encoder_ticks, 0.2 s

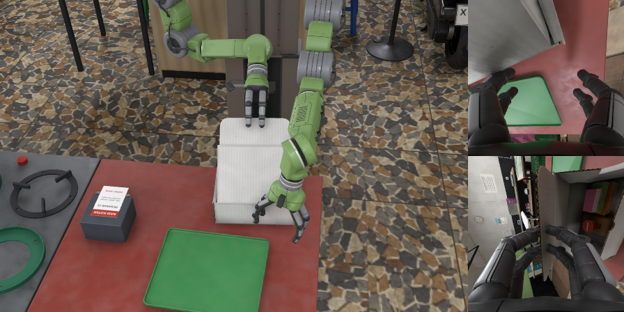R joints -59 -37 35 111 -32 -84 -97, 433 0 241, 92 0 -39, -39 0 -92, 0, tips 19 -7 146, 18 5 146, -18 5 145, -18 -7 146. L joints -9 35 10 45 158 100 42, 642 71 64, 9 -18 -98, 43 89 -12, 100, tips 18 58 147, 18 -58 147, -18 -58 147, -18 58 147. Torso joints 845. Base. Camera 1581 70 1179, -73 -9 -68, -8 100 -4
1382,1626,2448,3305,1685,1097,942,0,19,-7,146,18,5,146,-18,5,145,-18,-7,146,1949,2445,2159,2561,3851,3188,2527,100,18,58,147,18,-58,147,-18,-58,147,-18,58,147,845,0,0,2048

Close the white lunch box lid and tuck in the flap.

1341,1640,2367,3256,1511,1167,1083,0,19,22,127,18,-33,116,-18,-32,118,-18,32,116,1949,2452,2154,2554,3854,3183,2528,100,18,58,147,18,-58,147,-18,-58,147,-18,58,147,845,0,0,2048
